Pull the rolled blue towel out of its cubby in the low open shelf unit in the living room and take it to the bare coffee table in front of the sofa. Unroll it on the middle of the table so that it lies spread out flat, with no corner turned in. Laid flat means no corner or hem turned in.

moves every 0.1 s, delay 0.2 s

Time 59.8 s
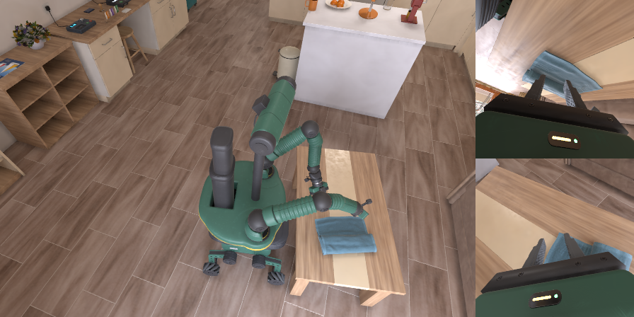C550 R688886466550579536559500419045e595784423 L633888475529577443588503547045e593760519

hold
R502503499500501499500 L499502496
R504509499 L500507491
R508517499501501499500 L501514484
R511523499501501499500 L501519478
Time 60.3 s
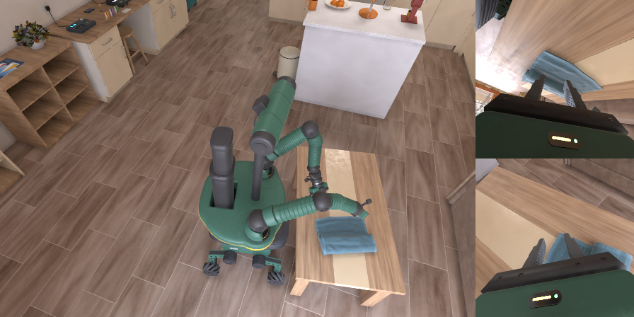C550 R689887467550579536558500419045e595785423 L632889475529577443588503547045e594761518

R512527498501502499500 L501522476
R511527499501502498500 L501523476
R509525499 L500523480
R506522499501501499500 L500521486500499499500
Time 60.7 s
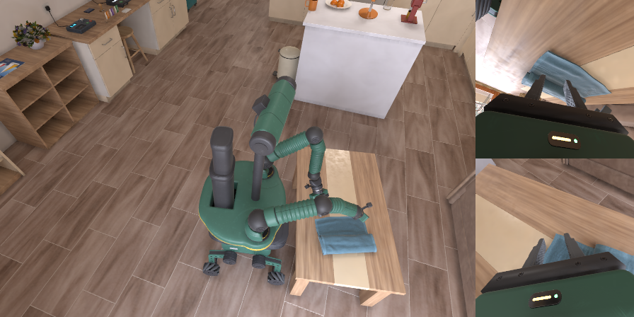C550 R693897466552578536557500418045e598796424 L633897466528577442588503547045e600768513

R503519499 L500519493
R501516499 L499516497
R500511500 L499512499
R499506500 L499507500
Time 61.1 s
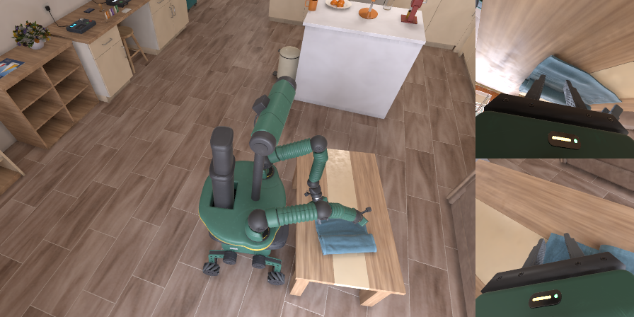C550 R696907466553577536556500417045e600807424 L634907460529576442588502548045e606777507

L500502500
hold
hold
L499499500
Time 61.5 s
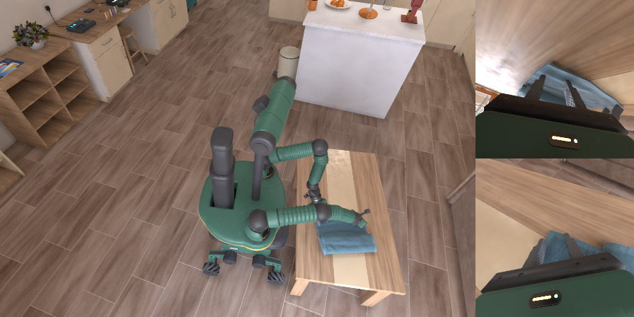C550 R697911466553577536555500417045e601811424 L634911460529576443588502548045e608781506

R499500500 L499500500
R499502500
R499502500 L499501499
R499502499 L499501499
R499503499 L500501500
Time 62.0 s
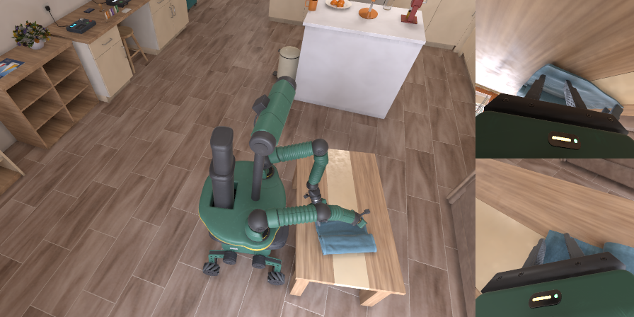C550 R697912466553577536555500417045e601811424 L634912460529576443588502548045e608782506

R499503499 L500501500
L500502500
hold
hold
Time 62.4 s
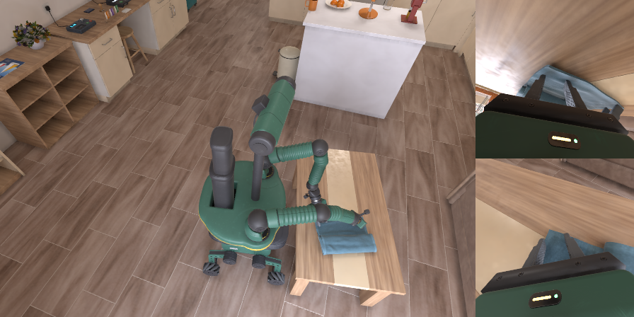C550 R697912466554577536556500417045e601812423 L634912459530576442588502548045e608783506

R499503500500500500490 L499501500501500501490
R499503500500500500490 L499501500501500501490
R499503499500500501490 L499501500500500500490
R499503499500500501490 L499501500500500500490
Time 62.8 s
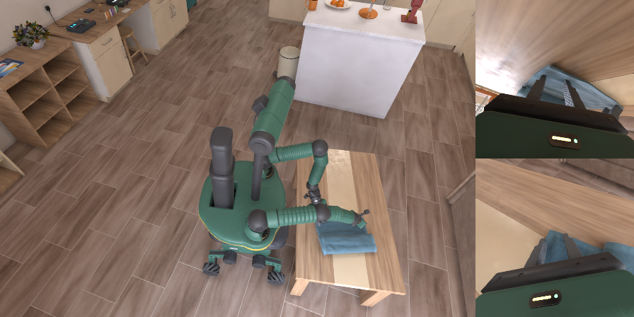C550 R697912466554576536555500417036e601812423 L634912460530577443588502548036e608783506

R499503499500500500490 L499501500500500501490
R499503500500500500490 L499501500500500501490
R499503500500500501490 L498501500500500501490
R499503500500500501491 L498501499501501501491
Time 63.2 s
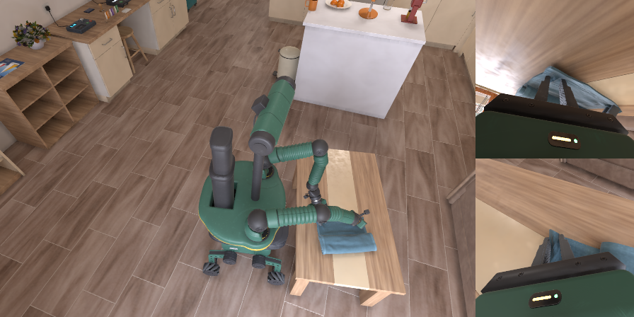C550 R697912466554576536556500417018e601813423 L634912460530576443588502548018e608783506

R499503500500500500494 L498501499501501501493
R498503500500500500495
hold
hold
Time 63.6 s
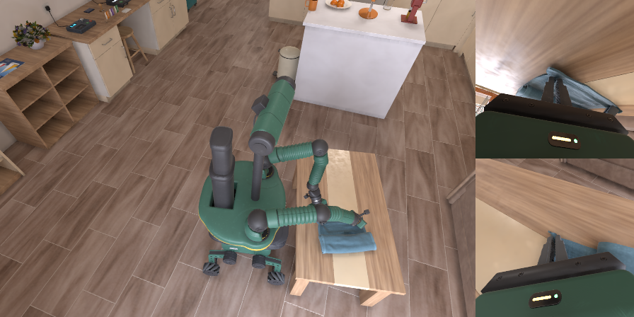C550 R696912466554576536556500417005e601812423 L634912459529576443588502548007e608783506

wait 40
R500498500 L497496500
R499491500 L497490500
R500480500 L497480499500500500500
R501469499 L498470499
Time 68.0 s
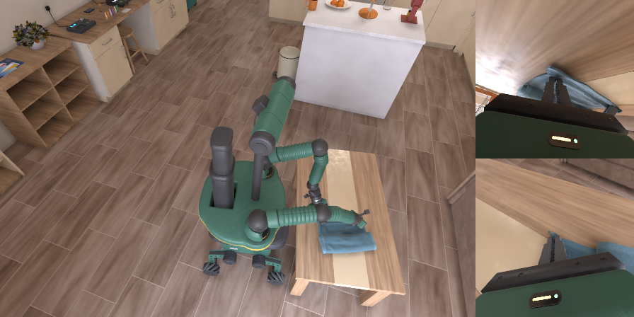C550 R696912466553576536556500417005e601812423 L634911460529577443588502548007e608782506

R500462497500501499500 L497464498499500500500
R500458495 L498461497
R501453489501502497500 L499456493497501499500
R501450483503503495500 L499451489495502498500
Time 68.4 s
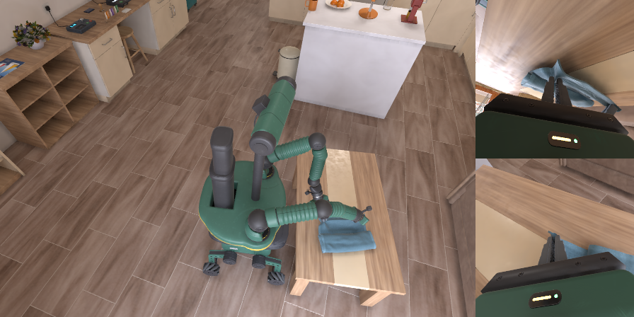C550 R696900465554576536555500417005e600802423 L634899459530576442588502548007e603772508

R500447480504503493500 L499448486493502498500
R500445477504503493500 L499446484492502498500
R500444476504504493500 L499445484492502497500
R499444476504504492500 L499445484492502497500
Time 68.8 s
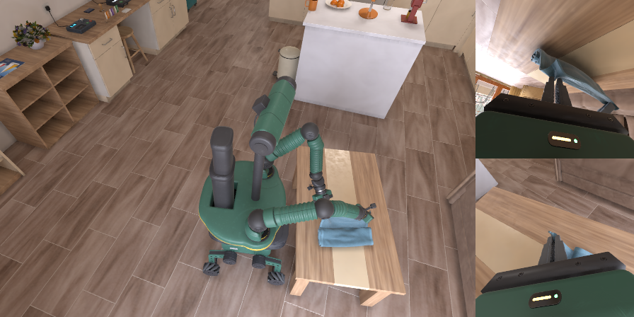C550 R696879458561571536552499414005e596786414 L634878454531571436589502546006e591758512

R499444476504504492500 L500445484492502497500
R500445476504503493500 L500445484492502497500
R500445476504503493500 L500445484491502497500
R499444476504504492500 L500445484491502497500
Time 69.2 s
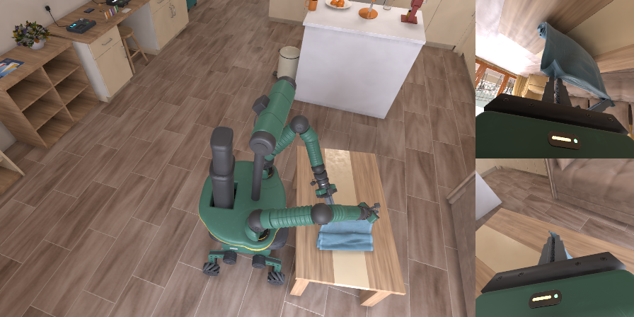C550 R696856448570562536546499411005e588773400 L634854448533562428590503544006e576747514

R499444476504504492500 L500444484492502496500
R499444477504504492500 L500444485492502496500
R499444477504504492500 L500444485492502497500
R500445476504504492500 L500444484491502497495
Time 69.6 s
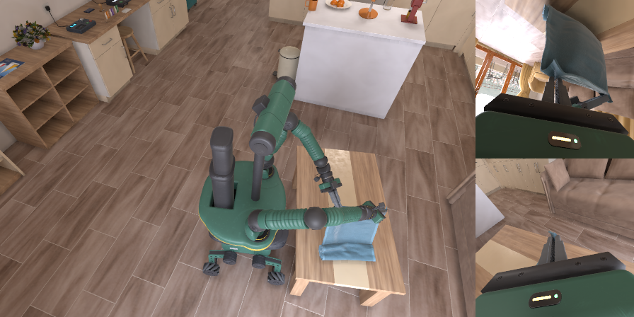C550 R695833438578552535542499409005e578764390 L635831441534551421591503541006e561740512

R499445477503503492500 L499445482491502497500
R499444477503503492500 L499446481491502497500
R499443478503503491500 L498446480491502496500
R500443478503503490500 L498446480491501496500
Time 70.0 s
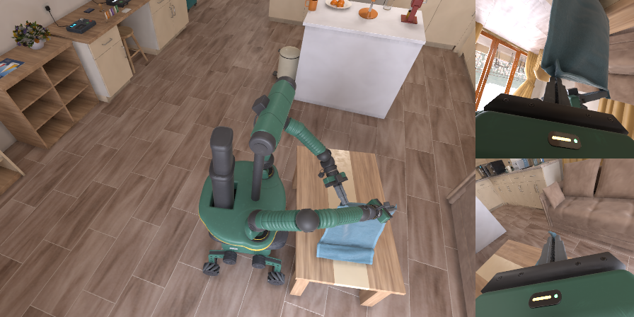C550 R695810428585542533537500407005e567757384 L635807434533540415592504538003e550737510

R500444478503503490500 L498445479491501497500
R499443478503503490500 L499445480491501497500
R499443478503503490500 L499446480491502497500
R499443478503502489500 L498446480491502497500
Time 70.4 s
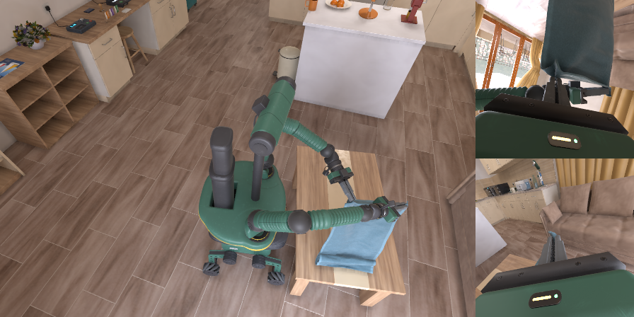C550 R694787418591529531533499406005e558753381 L634784424534528410593504536003e543736509

R499443478503502489500 L498445480491501497500
R499443477503503490500 L498445480490501496500
R499443478503503490500 L498445480490501496500
R499443479503503490500e497502494 L498445481491501497500
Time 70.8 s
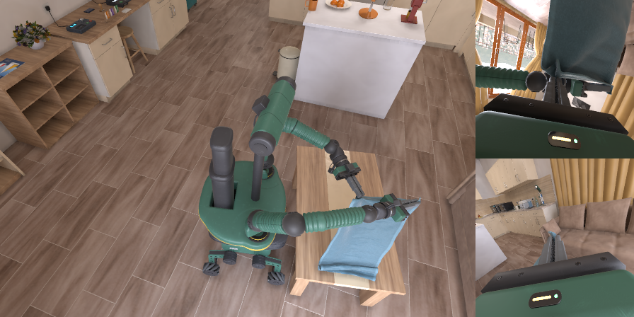C550 R694763409595514529529499404005e552752378 L634761415533515407594505534003e540736508

R499443478503503490500e499503494 L498446481491502497500
R498443477503503489500e501502497 L498446480490502497500
R498443478503503489500e504502500 L498445481490501497500
R499443479503503490500e507503501 L498445481491501497500
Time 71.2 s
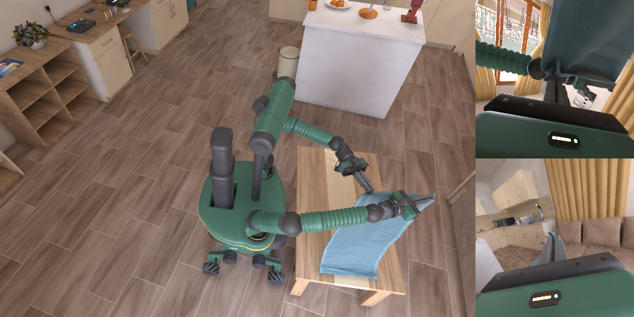C550 R693740399597500526526499403005e550751377 L634739407531502405595504531003e542736508

R499445479503503490500e510503502 L497447482491501497500
R499450481502503490500 L497451484491501497500
R499461485502503492500 L498462488493501497500
R500473491501502494500 L497473492495502498500
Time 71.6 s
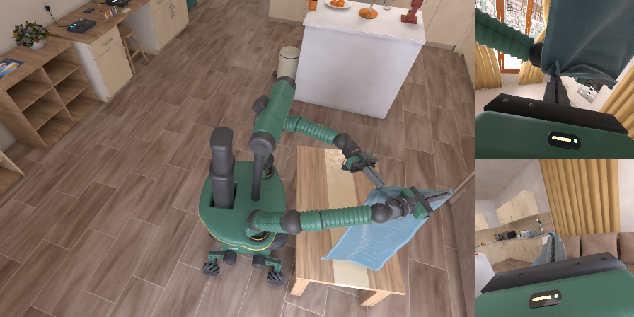C550 R692717390597487522523500403005e551750379 L633717398530489405595504530003e548737507

R502485496500502495500 L497485497
hold
R502497501
hold
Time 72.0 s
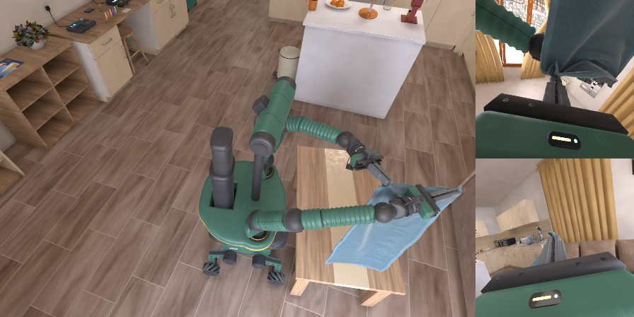C550 R691708386596482520521501402005e554750381 L634708395529484406596504529003e553738506

hold
hold
hold
hold
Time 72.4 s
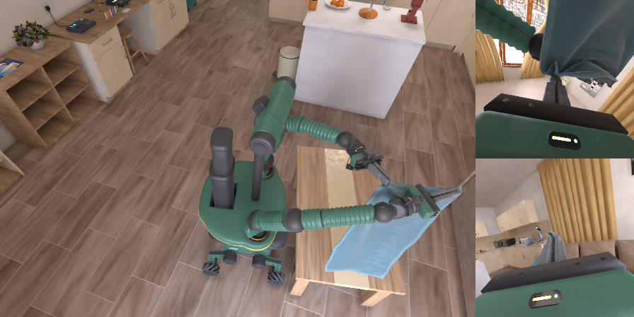C550 R691708386596482520521501402005e554750381 L634708395529484406596504529003e553738506

hold
hold
hold
hold
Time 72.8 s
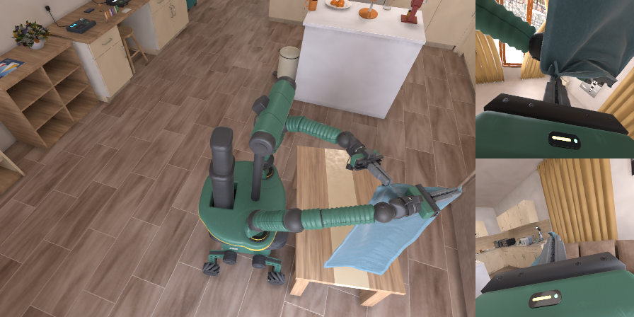C550 R691708386596482520521501402005e554750381 L634708395529484406596504529003e553738506

hold
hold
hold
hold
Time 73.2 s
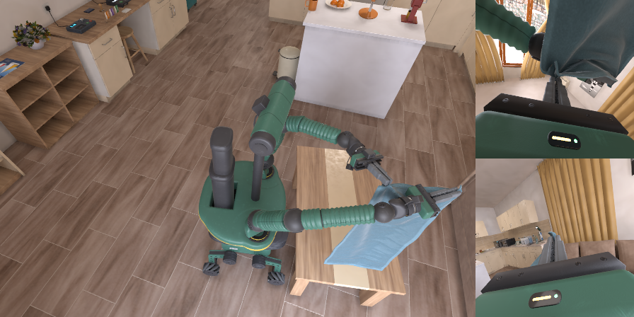C550 R691708386596482520521501402005e554750381 L634708395529484406596504529003e553738506

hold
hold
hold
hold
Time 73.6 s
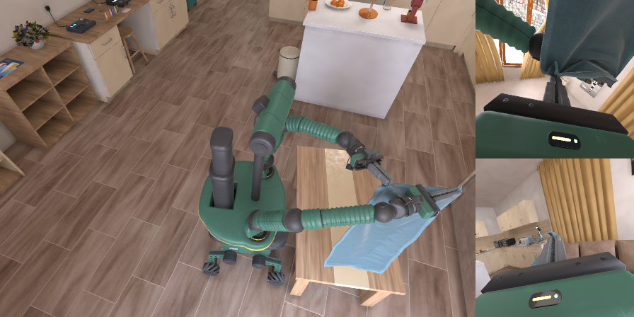C550 R691708386596482520521501402005e554750381 L634708395529484406596504529003e553738506

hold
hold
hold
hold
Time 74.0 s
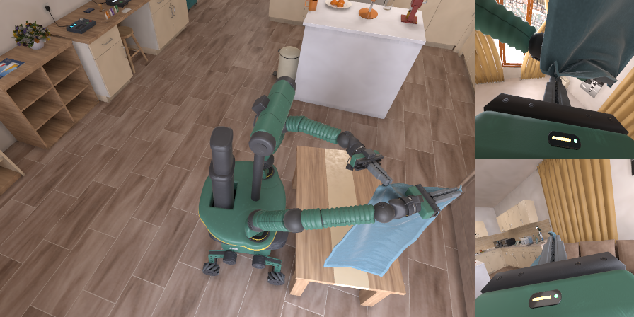C550 R691708386596482520521501402005e554750381 L634708395529484406596504529003e553738506

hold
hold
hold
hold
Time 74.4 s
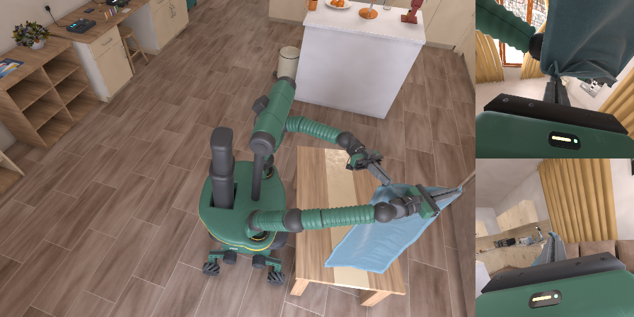C550 R691708386596482520521501402005e554750381 L634708395529484406596504529003e553738506

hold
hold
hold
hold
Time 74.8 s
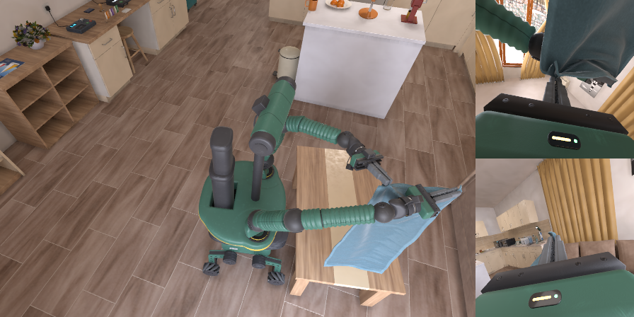C550 R691708386596482520521501402005e554750381 L634708395529484406596504529003e553738506

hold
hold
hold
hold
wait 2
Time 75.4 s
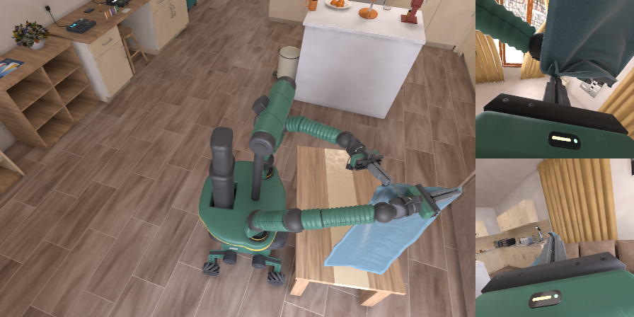C550 R691708386596482520521501402005e554750381 L634708395529484406596504529003e553738506

R503503507499500498500 L497503505500500500500
R504511514499499499500 L498510512
R506521523499499501500 L500520521502500501500
R507529530498499502500 L502529529503499502500
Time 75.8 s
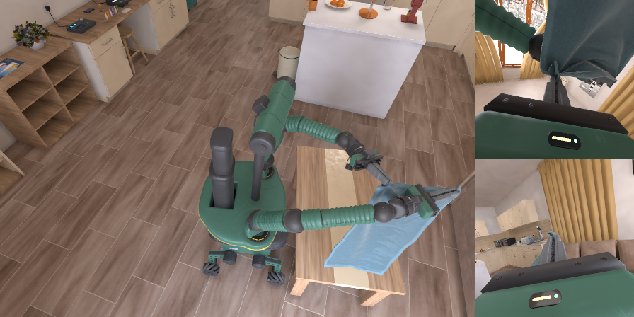C550 R691710387596482521521501402005e553750381 L634709396530484406595504530003e552738506

R508534535497498503500 L503534534504499502500
R508536537498497503500 L503536535505499502500
R508538538498497504500 L504538536505498502500
R507538538497497504500 L505538537505498502500
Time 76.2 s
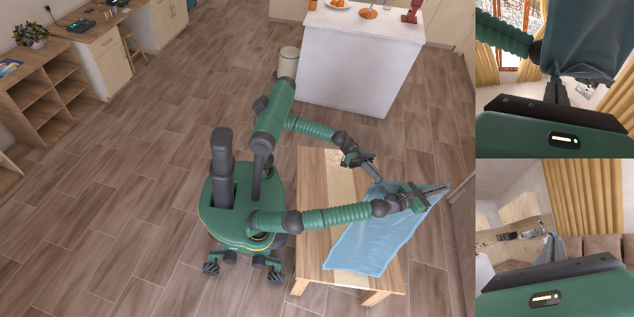C550 R694723400596488524525500403005e553751379 L635722408532490406595505532003e545737508

R506538538497497504500 L505538537505498502500
R507538538498497504500 L505539536505498502500
R507538539498497504500 L505539536505498502500
R506538538498497505500 L505539536505498502500
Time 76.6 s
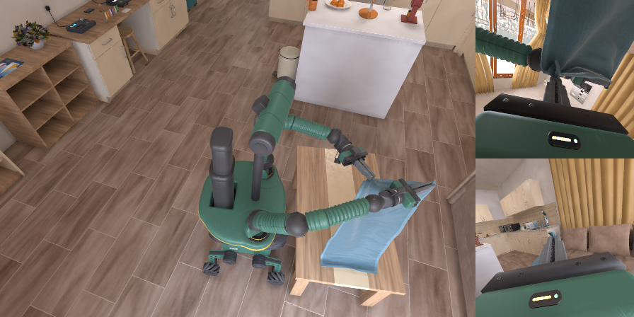C550 R697740415596495529529498404005e556753378 L638739423536497407593505536003e538736508

R506539537497497505500 L504538537505498503500
R506538538497497505500 L504537537505498503500
R506538537498497505500 L505538536505498502500
R505537537498497505500 L505538535505498502500
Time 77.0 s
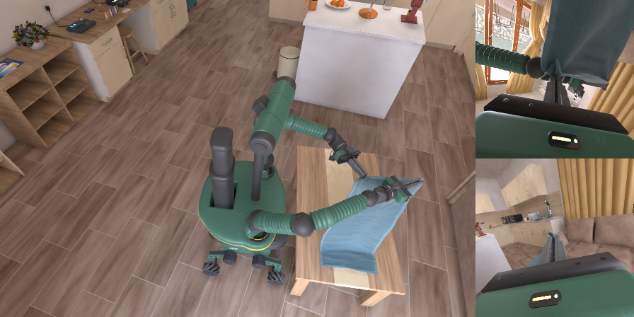C550 R700757431594503533533498406005e562756379 L640756439539505408592505540003e537736509

R505537537498497505500e519508514 L504538535505498502500
R505537536498497505500e520508516 L504537536505498503500
R505537536498497504500e520510517 L504537536505498503500
R506537536498497504500e521511518 L504537535505498502500
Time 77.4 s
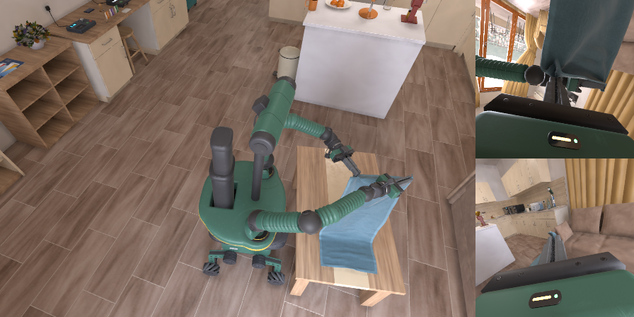C550 R703774447592511537538498407005e570760384 L643773454542512410590505543003e540736511

R505536535498497505500e520512520 L504537535505497502500
R505536535498497505500e520513521 L505537535505497503500
R505536535498497505500e520514523 L504537535505498503500
R505537536497497505500 L504537535505498502500
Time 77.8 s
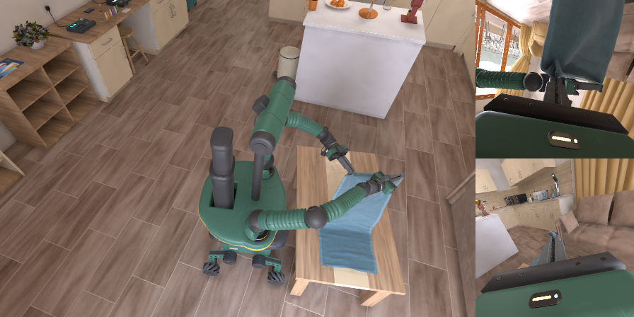C550 R705790462589518541542498409005e578764391 L645790469545520413588505547003e547737514

R505537535498497505500 L504538535505497502500
R505535534498497504500 L504537534505497503500
R505534533498497504500 L504535533505498503500
R504532530498498504500 L504532531505498502500
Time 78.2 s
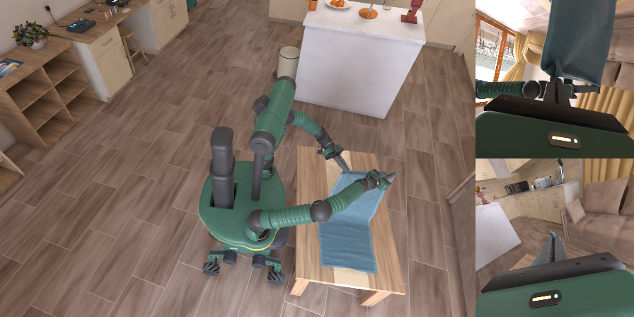C550 R708807478585526545547499412005e587770401 L648807485548527416586504550003e557739520

R503523523499499503500 L503524523504498501500
R501514515499499502500 L501515515503498501500e508505511
R500506506 L499506507e503503507
hold
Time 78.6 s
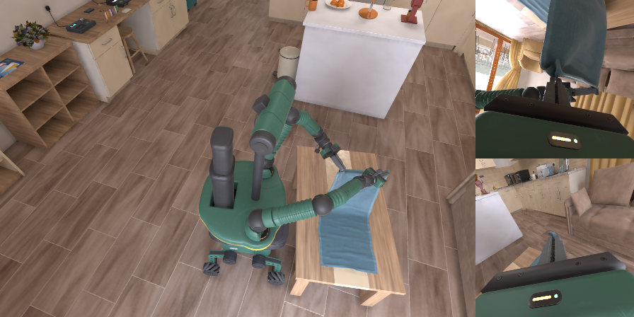C550 R710820490582532547549499413005e592777413 L650820496549532419585504553003e565743526

L499498499
hold
hold
hold
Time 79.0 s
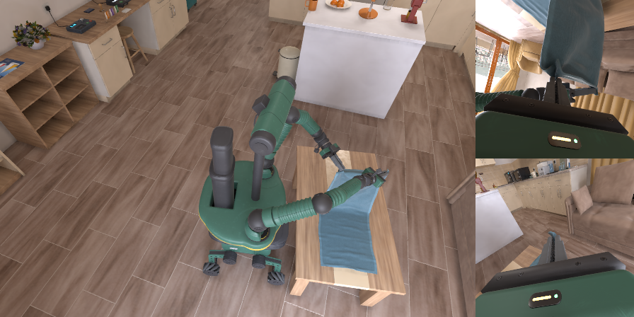C550 R710821491582533547550499413005e592778415 L650821498549533420585503553003e566743527

R499497497 L499498498
R499497496 L499498497 B500501500
R500497496 L498497497 B500502500
R499498496 L498497497 B500503500
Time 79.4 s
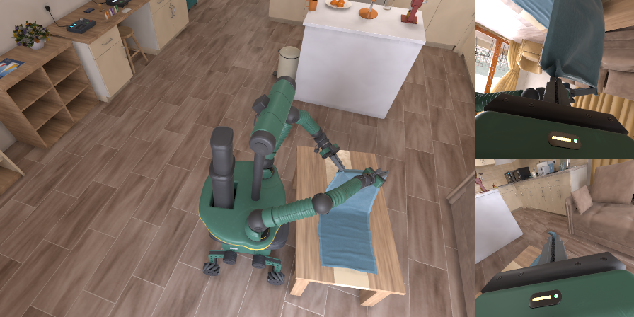C550 R710821491582533547550499413005e592777415 L650821498549533420585503553003e566743527

R499498496 L498497496 B500504500
R499497495 L498497494 B500505500
R499497493 L498497493 B500505500
R499497492 L498497493 B501506500
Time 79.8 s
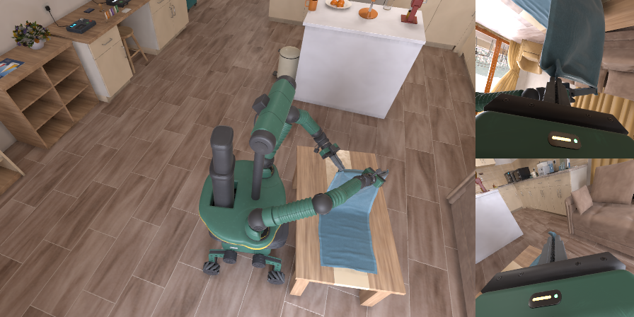C550 R710821491582533547550499413005e592777415 L649821498549533420585503553003e566743528

R498497491 L498498492 B501506500
R498498491 L498498491 B500507500
R498497490 L497497490 B500508500
R498496490 L497497490 B500509500
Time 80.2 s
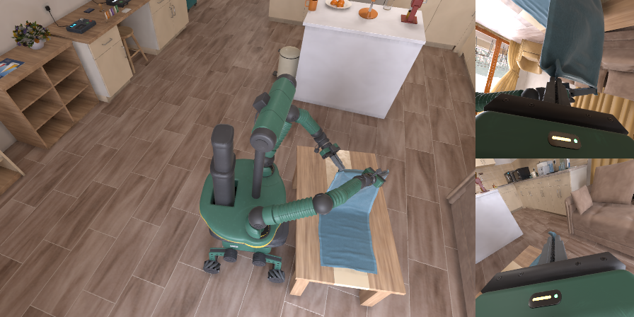C550 R710821491582533547550499413005e593777415 L650821498549533420585503553003e566743530

R498498489 L497498490 B501509500
R498498489 L497497489 B501510500
R498497487 L497497487 B500511500
R497497487 L497498487 B500511500
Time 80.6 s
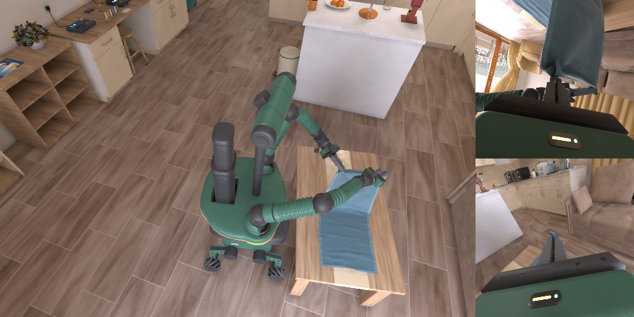C550 R710821491582533547550499413005e593777415 L650821498549533420584503553003e565742532

R497497487 L496497487 B501511500
R498498486 L496497486 B501512500
R497497485 L497498485 B500513500
R496496486 L496498486 B500514499
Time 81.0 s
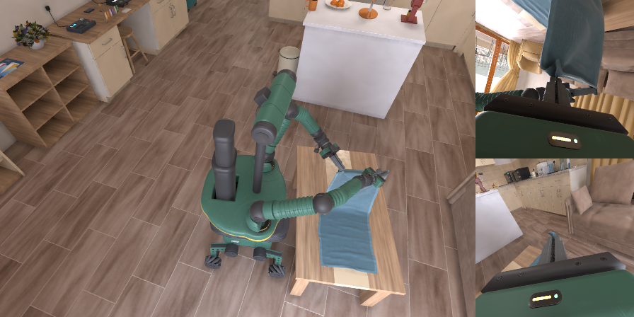C550 R710821491582533547550499413005e593777415 L650821498549533420585503553003e565741535

R497497485 L495497486 B501514499
R497498485 L496497484 B501514500
R497498484 L496498483 B501514500
R497496483 L495498483 B501515500
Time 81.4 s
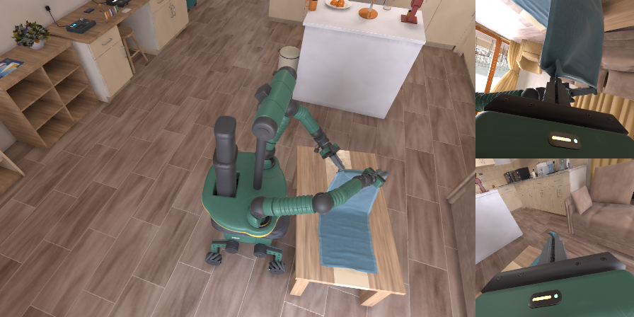C550 R710821491582533547550499413005e593776415 L650821498549533420585503553003e565741539

R496497483 L496498483 B500516500
R497497483 L496498483 B500516500
R496497484 L495497484 B501516500
R497497483 L495497483 B501516500
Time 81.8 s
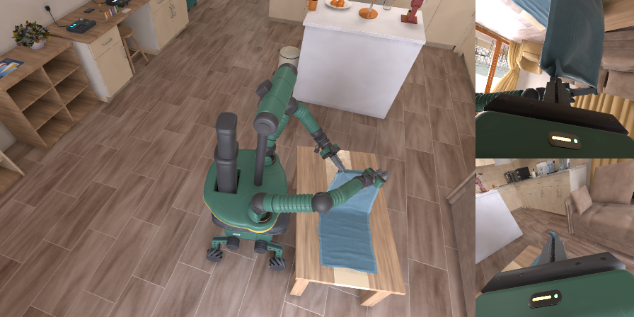C550 R710821491582533547550499413005e592776416 L650821497549533420585503553003e565740544

R497497482 L495498482 B501516500
R496497482 L495498482 B501516500
R496497482 L495497482 B501517500
R496497482 L495497482 B500517500
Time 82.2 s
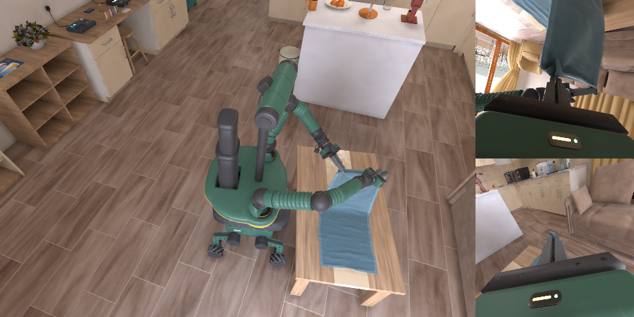C550 R710821491582533547550499413005e591776418 L650821497549533420585503553003e565739549

R496497483 L495498482 B500517500
R496497482 L495498482 B501517500
R497497482 L495498481 B501517500
R497497483 L495498482 B501516500
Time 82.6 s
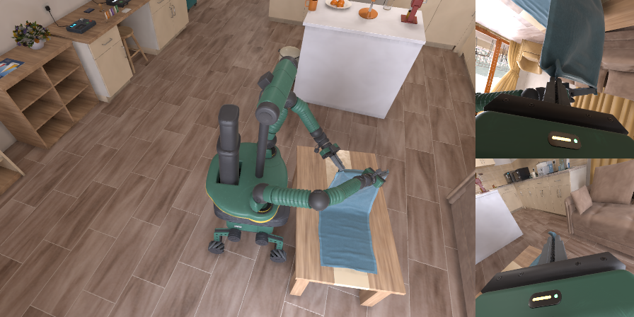C550 R710821491582533547550499413005e590776420 L650821498549533420585503553003e565739554

R496497483 L494497482 B501516500
R496497481 L495497482 B501517500
R496498482 L495498482 B500517500
R496497484 L495498483 B500516500
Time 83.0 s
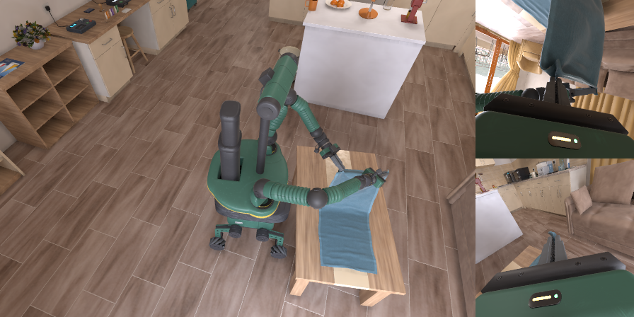C550 R710821491582533547550499413005e588777422 L650821497549533420585503553003e566739560

R496497484 L495498483 B501516500
R497497483 L495498483 B501516500
R497498484 L495498483 B501516499
R496497484 L495497484 B501515499
